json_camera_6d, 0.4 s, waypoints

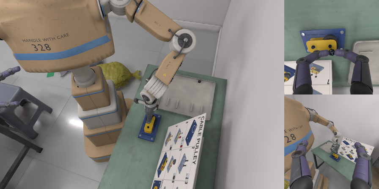R -411 -28 614, 95 -28 17, 32 79 -53, 126, tips 0 -74 146, 0 74 147. L 52 117 1010, 7 54 84, 32 -81 49, 12, tips 0 15 129, 0 -14 129. Base. Camera 993, -8 -53 -84
{"right": {"position": [-0.411, -0.028, 0.614], "rotation": [-0.014, -0.554, -0.832, 0.323, 0.785, -0.529], "gripper": 0.126, "thumb": [0.000, -0.074, 0.146], "index": [0.000, 0.074, 0.147]}, "left": {"position": [0.052, 0.117, 1.010], "rotation": [-0.943, -0.237, 0.233, 0.324, -0.810, 0.488], "gripper": 0.012, "thumb": [0.000, 0.015, 0.129], "index": [0.000, -0.014, 0.129]}, "base": [0.000, 0.000, 0.000]}

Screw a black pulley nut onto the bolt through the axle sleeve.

{"right": {"position": [-0.411, -0.028, 0.614], "rotation": [-0.014, -0.554, -0.832, 0.323, 0.785, -0.528], "gripper": 0.126, "thumb": [0.000, -0.074, 0.146], "index": [0.000, 0.074, 0.147]}, "left": {"position": [0.046, 0.124, 1.014], "rotation": [-0.925, -0.280, 0.258, 0.373, -0.798, 0.474], "gripper": 0.000, "thumb": [0.000, 0.011, 0.127], "index": [0.000, -0.008, 0.127]}, "base": [0.000, 0.000, 0.000]}
